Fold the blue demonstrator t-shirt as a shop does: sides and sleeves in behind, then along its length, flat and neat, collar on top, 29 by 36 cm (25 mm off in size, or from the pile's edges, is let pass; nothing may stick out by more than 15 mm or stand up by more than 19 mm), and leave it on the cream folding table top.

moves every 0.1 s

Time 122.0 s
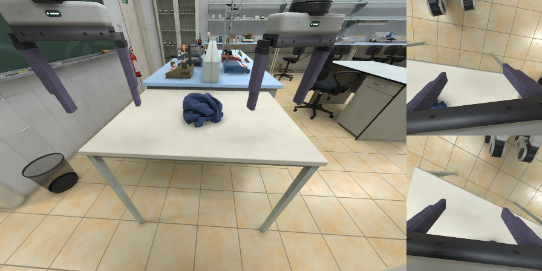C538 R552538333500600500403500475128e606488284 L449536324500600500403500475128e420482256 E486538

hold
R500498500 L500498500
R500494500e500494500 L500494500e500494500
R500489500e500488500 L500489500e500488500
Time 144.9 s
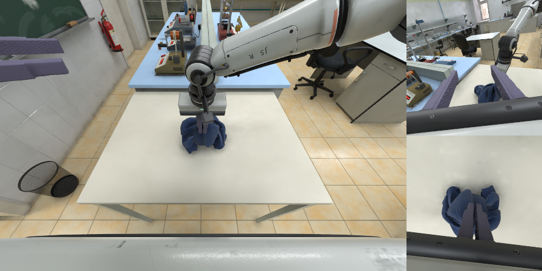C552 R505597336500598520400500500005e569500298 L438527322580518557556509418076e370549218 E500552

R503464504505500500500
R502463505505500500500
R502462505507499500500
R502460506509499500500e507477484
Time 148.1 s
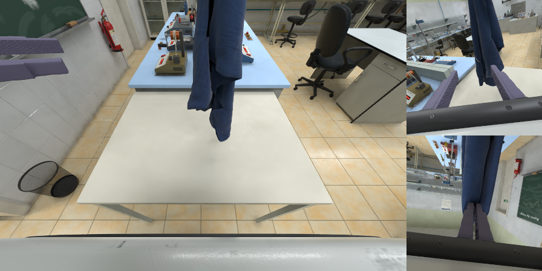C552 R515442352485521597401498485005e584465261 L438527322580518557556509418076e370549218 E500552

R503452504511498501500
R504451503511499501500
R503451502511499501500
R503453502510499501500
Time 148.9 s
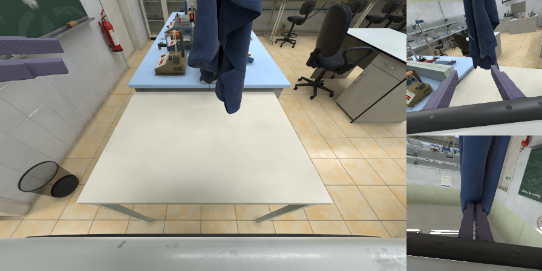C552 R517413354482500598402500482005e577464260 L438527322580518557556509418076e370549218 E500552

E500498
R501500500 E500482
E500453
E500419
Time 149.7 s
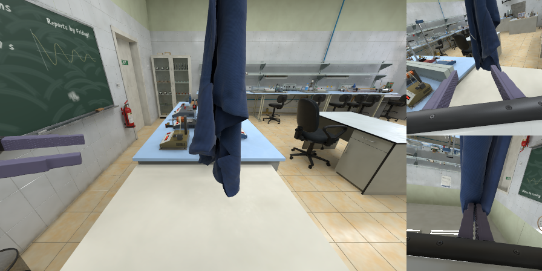C521 R517424348482500598402500482005e577474255 L438538317580518557556509418076e370560213 E500521

hold
hold
hold
hold
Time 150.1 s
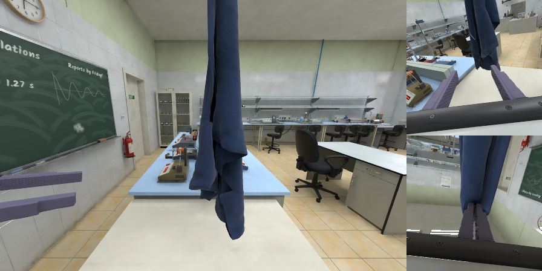C512 R517427348483500598402500483005e577478255 L438541317580518557556509418076e370563213 E500512

hold
hold
hold
hold
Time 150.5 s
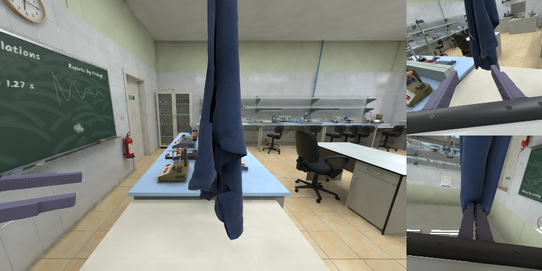C512 R517427348483500598402500483005e577478255 L438541317580518557556509418076e370563213 E500512

hold
hold
hold
hold
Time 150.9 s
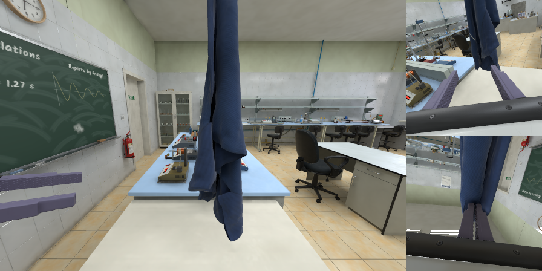C512 R517427348483500598402500483005e577478255 L438541317580518557556509418076e370563213 E500512

hold
hold
L509503506500504499500
L517507513499507498496
L520508516499508498500
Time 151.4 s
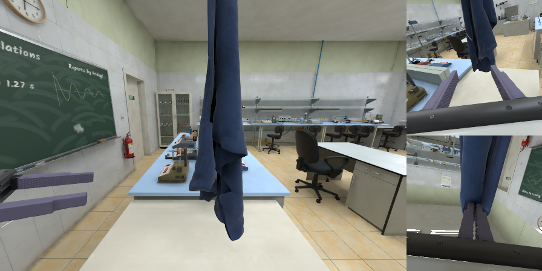C512 R517427348483500598402500483005e577478255 L443543321585516551550507414076e369559217 E500512

L519508515499508498494
L519509514499508498500
L519509515500508498500
L519508516500508499500e502473530
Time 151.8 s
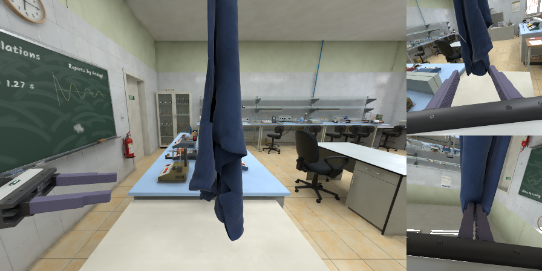C512 R517427348483500598402500483005e577478255 L450547326590515541540505409070e368547227 E500512

Re501499497 L519508515499508499495e505479532
L520508514499508498500
L520507514499508498500
L519507515499508498500
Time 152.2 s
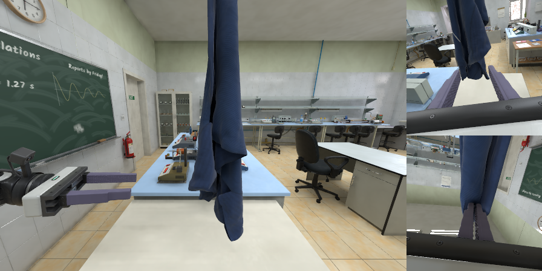C512 R517427348483500598402500483005e577478254 L459550333595513528528503404065e371538242 E500512

L519508515499508498495
L518509515499508498500
L518508515500508498500
L519508515500507498500
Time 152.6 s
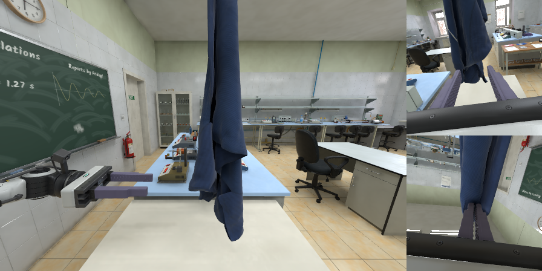C512 R517427348483500598402500483005e577478254 L468554340599510514514501401060e378536258 E500512

L518507513499507498500
L511504508
L503501503500501500497
L499500500500500500497
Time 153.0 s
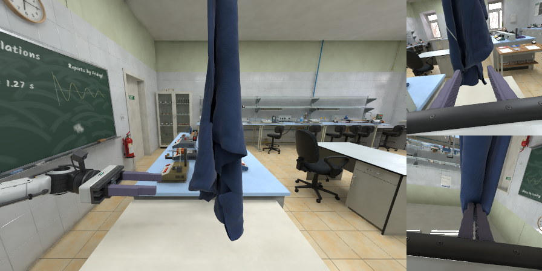C512 R517427348483500598402500483005e577478254 L472556343599509509509500400060e383536267 E500512

hold
L500500500
hold
hold
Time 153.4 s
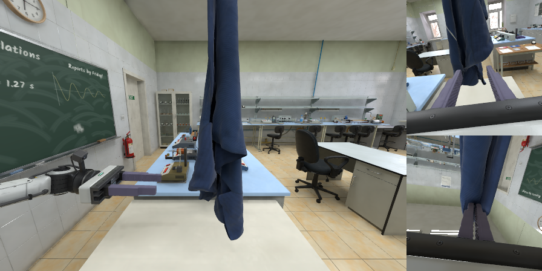C512 R517427348483500598402500483005e577478254 L472556343599508509509500400057e383536267 E500512

hold
hold
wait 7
L510500500500500500510
L520501500500500500519e505495505
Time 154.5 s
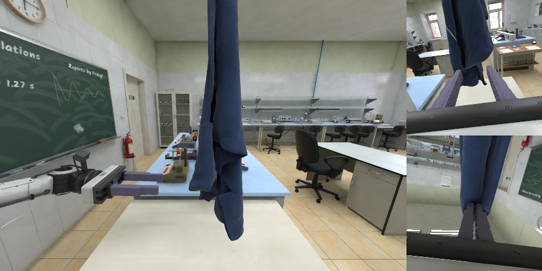C512 R517427348483500598402500483005e577478254 L475556344599508509509500400060e384536267 E500512

L524501500
L523500500501500500514
L522501500
L522501500
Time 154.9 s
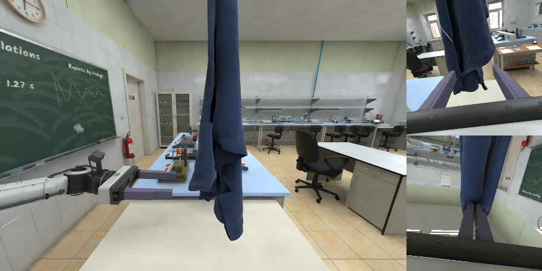C512 R517427348483500598402500483005e577478254 L485556344599508509509500400085e386535271 E500512

L522501500
L522501500
L522500501
L521501501e509495508
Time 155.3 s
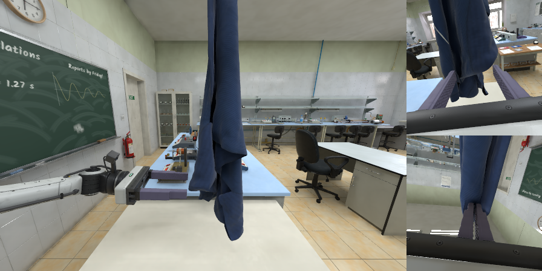C512 R517427348483500598402500483005e577478254 L495556344599508509509500400085e390536274 E500512

L518501501e508496507
L515500500
L509500500
hold
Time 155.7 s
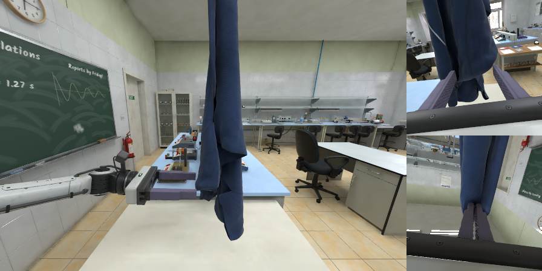C512 R517427348483500598402500483005e577478254 L500557344599508509509500400085e392535277 E500512

hold
L499500500500500500488
hold
hold
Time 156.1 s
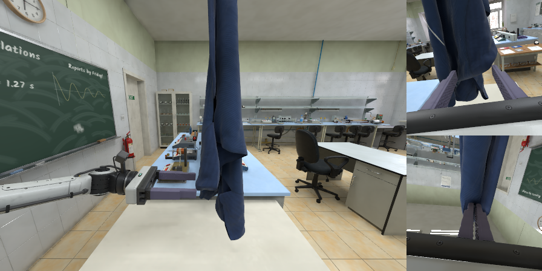C512 R517427348483500598402500483005e577478254 L500557344599508509509500400073e392535277 E500512

hold
L500500500500500500488
hold
L500500500500500500488
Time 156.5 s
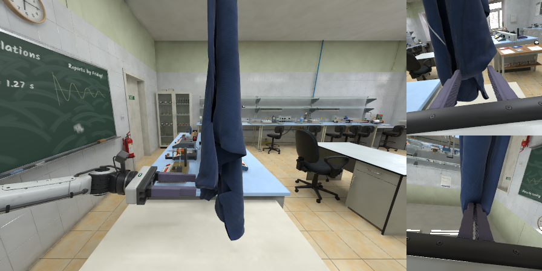C512 R517427348483500598402500483005e577478254 L500557344599508509509500400061e392535277 E500512

hold
L500500500500500500488
hold
L500500500500500500490
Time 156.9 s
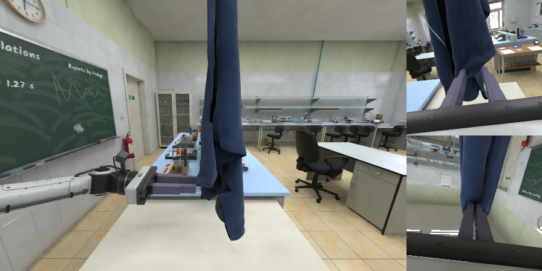C512 R517427348483500598402500483005e577478254 L500557344599508509509500400028e392535277 E500512

L500500500500500500490
hold
L500500500500500500497
hold
hold
L500500500500500500508
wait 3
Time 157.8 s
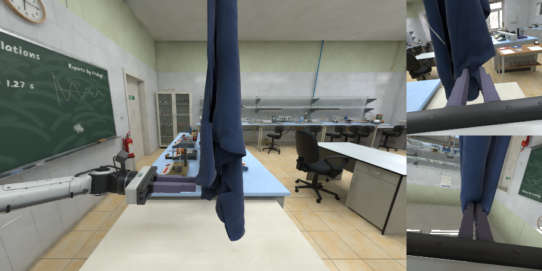C512 R517427348483500598402500483005e577478254 L500557344599508509509500400025e393535277 E500512

hold
hold
L500500500500500500490
L500500500500500500490
L500500500500500500490
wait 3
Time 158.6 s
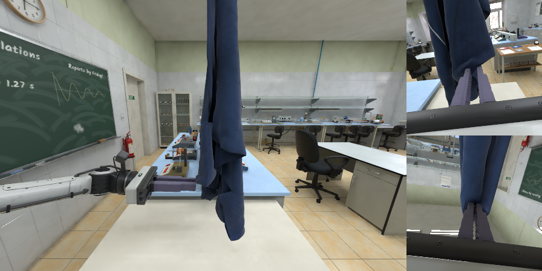C512 R517427348483500598402500483005e577478254 L500557344599508509509500400015e393535277 E500512

L500500499500500500493
L500500499500500500486
hold
hold
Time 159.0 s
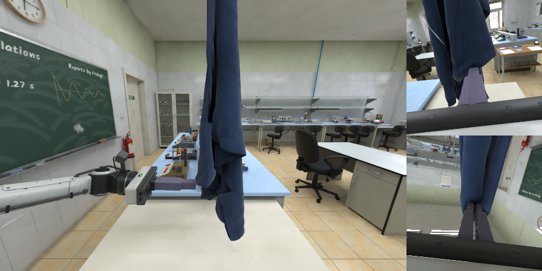C512 R517427348483500598402500483005e577478254 L500557344599508509509500400000e392535277 E500512

hold
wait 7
L495500501500500500518
L489500501500500500536
L486500501
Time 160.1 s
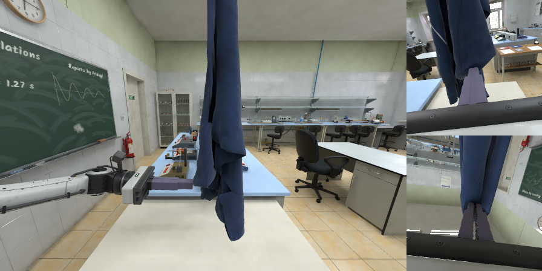C512 R517427348483500598402500482005e577478254 L497557344599508509509500400000e392535276 E500512

L487500501500500500540
L487500501500500500540
L487500501500500500540
L487500501500500500536
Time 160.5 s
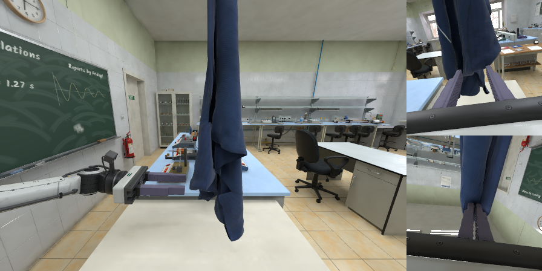C512 R517427348482500598402500482005e577478254 L491557345599508509509500400064e390535274 E500512

L487500501500500500535
L487500501
L489500501
L493500501
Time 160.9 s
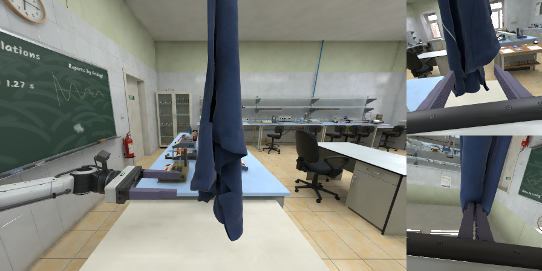C512 R517427348483500598402500483005e577478254 L486557345599508509509500400090e388536273 E500512

hold
hold
hold
hold
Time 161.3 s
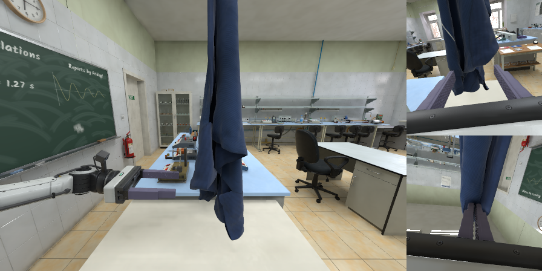C512 R517427348483500598402500483005e577478254 L485557345599508509509500400090e388536272 E500512

hold
hold
hold
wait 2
L503499497500501496506
